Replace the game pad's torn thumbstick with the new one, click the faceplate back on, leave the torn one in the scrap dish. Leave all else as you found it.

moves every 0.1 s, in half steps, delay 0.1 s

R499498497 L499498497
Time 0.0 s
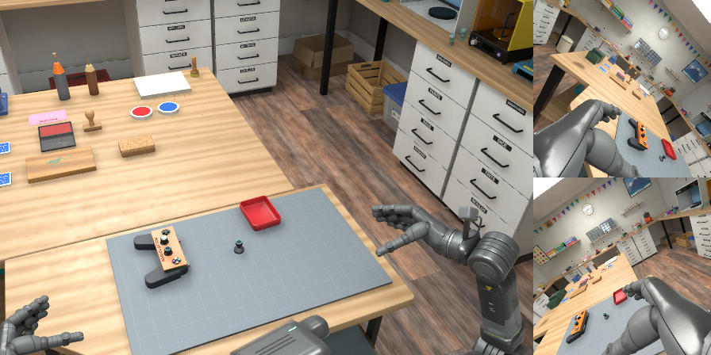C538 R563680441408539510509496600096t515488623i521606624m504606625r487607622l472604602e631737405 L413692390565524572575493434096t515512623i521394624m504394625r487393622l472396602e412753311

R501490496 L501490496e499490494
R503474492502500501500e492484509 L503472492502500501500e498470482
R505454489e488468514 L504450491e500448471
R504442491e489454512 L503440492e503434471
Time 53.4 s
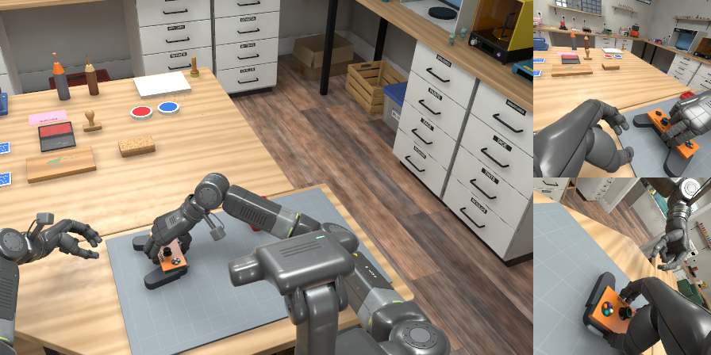C538 R446734471489598517409497459051t515514624i525580625m507580625r490543556l478542551e543706452 L405718459569571517523500403026t514474624i524433625m506433625r490460566l479461560e398699353

R503488499500498500500
hold
hold
hold
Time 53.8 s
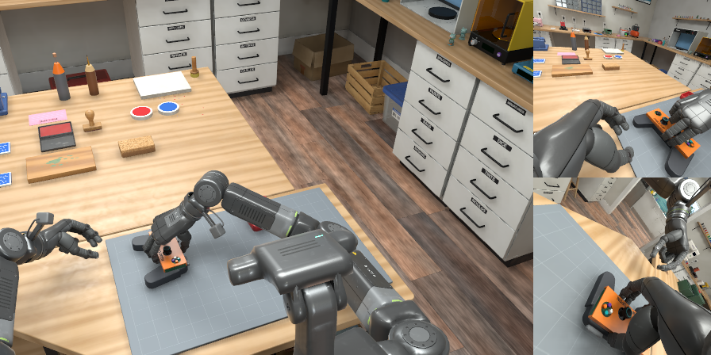C538 R446733471490598517409497458051t514514624i525580625m507580625r490543556l478542551e542705451 L405718459569571517523501403026t514474624i524433625m506433625r490460566l479461560e398699353

hold
R502500497
R502504497
R503504499
R504502501
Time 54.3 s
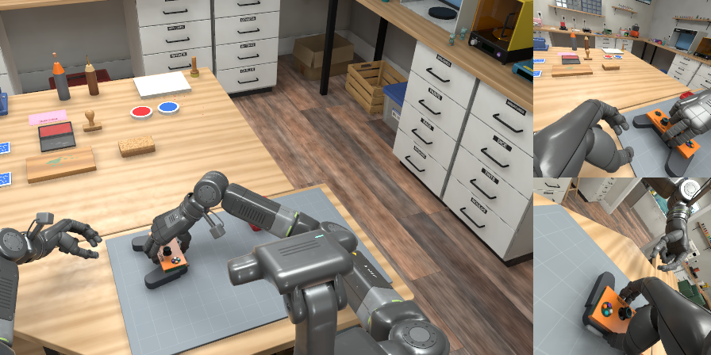C538 R446734470489598517409497458051t514514624i525579625m507580625r490543556l478542551e543706451 L405718459569571517523501403026t514474624i524433625m506433625r490460566l479461560e398699353

R503500499
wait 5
R503502499
hold
hold
Rt502530494i498486498m499486497
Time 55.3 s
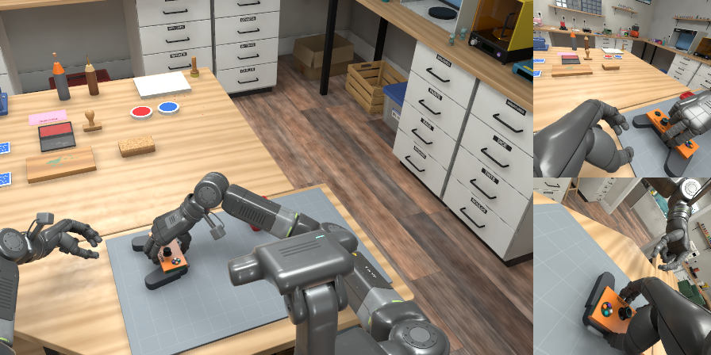C538 R446734471489598517409497458051t514514624i525579625m507580625r490543556l478542551e543706451 L405718459569571517523501403026t514474624i524433625m506433625r490460566l479461560e398699353

Rt501500500i500499500m500499500
Rt500499500i500501500m500501500
Rt500499500i500502500m500501500
Rt500499500i500502500m500502500
Rt500499500i500503500m500502500
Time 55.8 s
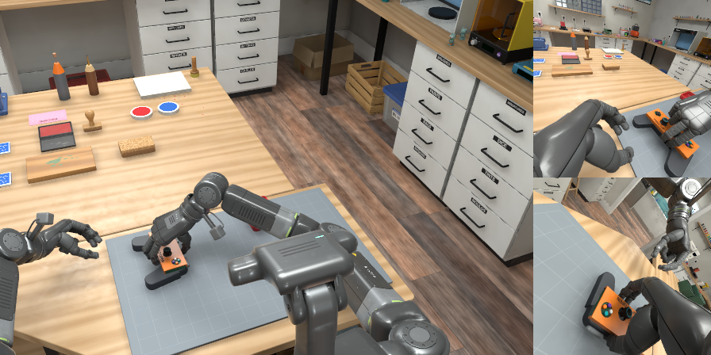C538 R446735471489598517409497458057t514510624i525582625m507582625r490543556l478542551e542706451 L405718459569571517523501403026t514474624i524433625m506433625r490460566l479461560e398699353

Rt501492499i500507500m500509500r500500503l501498502
Rt501489500i499509500m500510500r500499504l500499503
Rt501492500i499506500m499506500r500497505l501498506
Rt500499501i499501500m499500500r500498505l500500504
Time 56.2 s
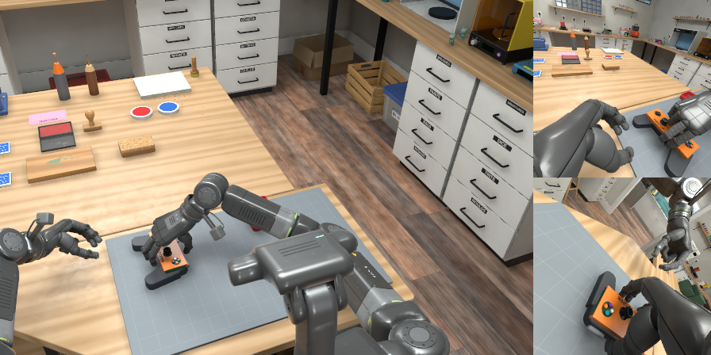C538 R446735471490598517409497458074t515502624i524590626m507591625r490542559l478541553e543706451 L405718459569571517523501403026t514474624i524433625m506433625r490460566l479461560e398699353

R502484497t500503500i500498500m500497500r500500504l500500502
R502466497i500498500m500498500r500501503l500500502
R504440501497502501500t500502500r500500502
R512424508492508502500t500501500r500500502e497456505
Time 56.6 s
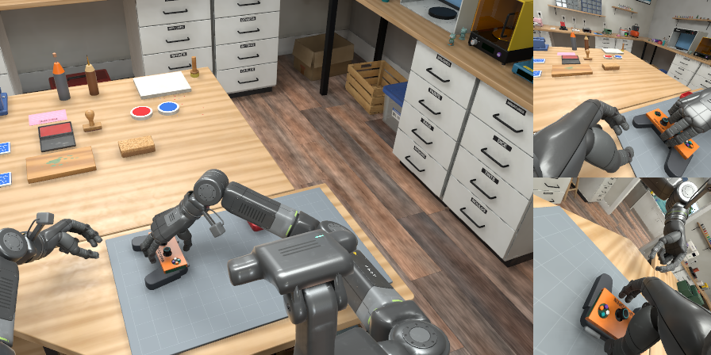C538 R446729471489598516409497458070t515504624i524589626m506589625r490541564l478540558e542703452 L405718459569571517523501403026t514474624i524433625m506433625r490460566l479461560e398699353

R519428515486516503500r500499501l501500501
R527452524481524504500r500499501
R532476527475528505500
R533488530472530505500l500499501
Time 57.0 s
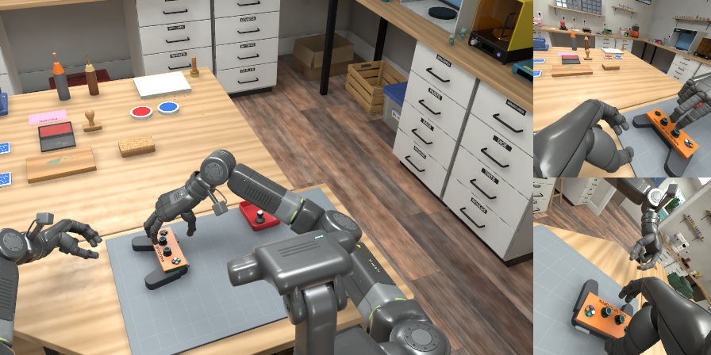C538 R449719474489599507405492470070t515505624i524589626m506589625r490540566l479540559e544698453 L405718459569571517523501403026t514474624i524433625m506433625r490460566l479461560e398699353

R533494530472530505500
R534494528472530505500
R534494528472530505500
R534492528472530505500
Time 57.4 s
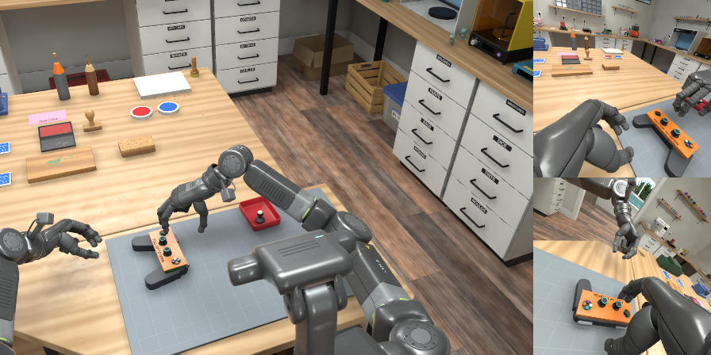C538 R455718479486599491401485493070t515505624i524589626m506589625r490540566l479539559e550700454 L405718459569571517523501403026t514474624i524433625m506433625r490460566l479461560e398699353

R534494528473530503500
R534496528475530505500
R534494528474530506500
R536494529472530505500
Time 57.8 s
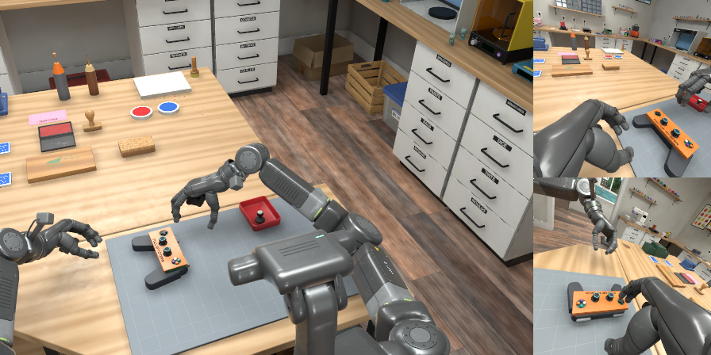C538 R461717485479595476403483516070t515505624i524589626m506589625r490540566l479539559e556703456 L405718459569571517523501403026t514474624i524433625m506433625r490460566l479461560e398699353

R535494527472528505500
R535496527473528503500
R535496527473530503500e532504503
R534494528472530505500e533502501
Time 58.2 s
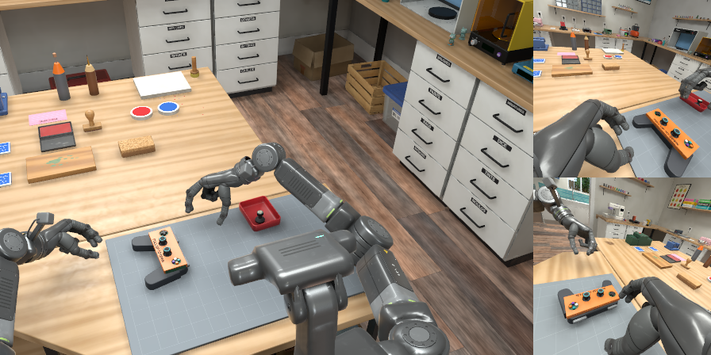C538 R468716491469587462410486542070t515505624i524589626m506589625r490540566l479539559e564705456 L405718459569571517523501403026t514474624i524433625m506433625r490460566l479461560e398699353

R535494527474530506500
R533496525474530506500
R533496525473530503500
R533496525473528503500
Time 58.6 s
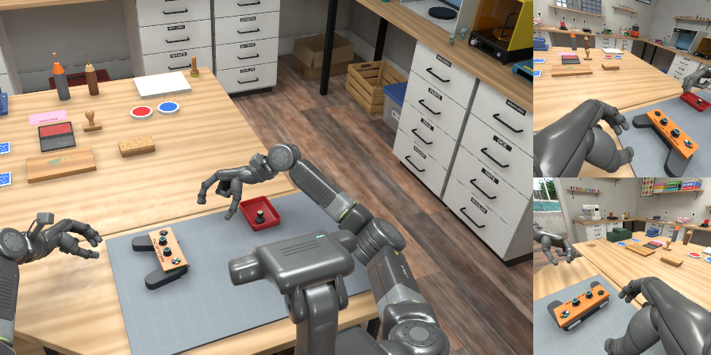C538 R474715496457578455422493562070t515505624i524589626m506589625r490540566l479539559e571707456 L405718459569571517523501403026t514474624i524433625m506433625r490460566l479461560e398699353

R530496520478524504500
R523496516483518503500
R513496509489512502500
R507496505
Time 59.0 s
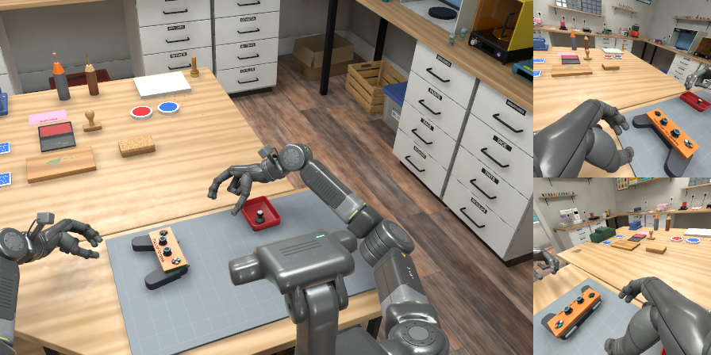C538 R478715500449571451431500572070t515505624i524589626m506589625r490540566l479539559e575708456 L405718459569571517523501403026t514474624i524433625m506433625r490460566l479461560e398699353

R503498499
hold
hold
hold
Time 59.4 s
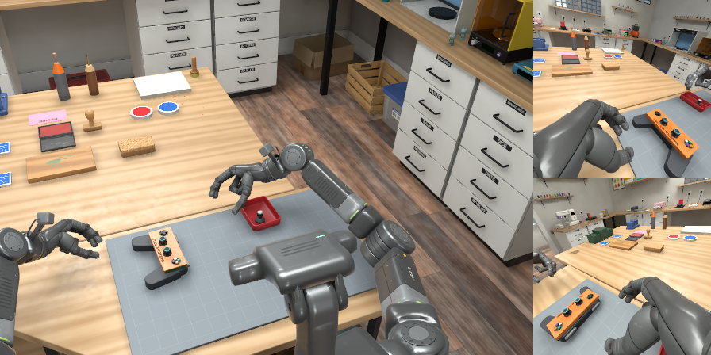C538 R478715500449571451431500573070t515505624i524589626m506589625r490540566l479539559e575708456 L405718459569571517523501403026t514474624i524433625m506433625r490460566l479461560e398699353

hold
R502496497
hold
hold
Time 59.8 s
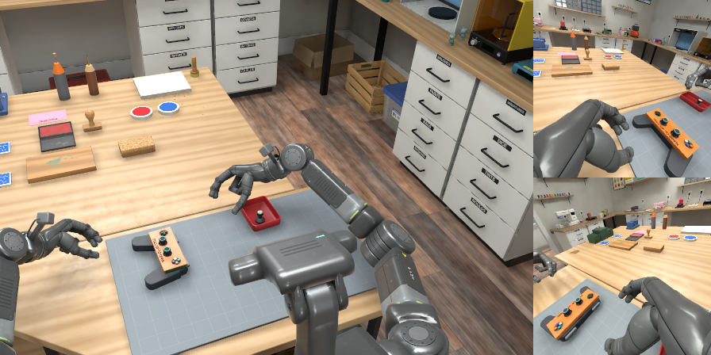C538 R479715500449571451431500573070t515505624i524589626m506589625r490540566l479539559e575708456 L405718459569571517523501403026t514474624i524433625m506433625r490460566l479461560e398699353

hold
hold
hold
hold
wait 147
done
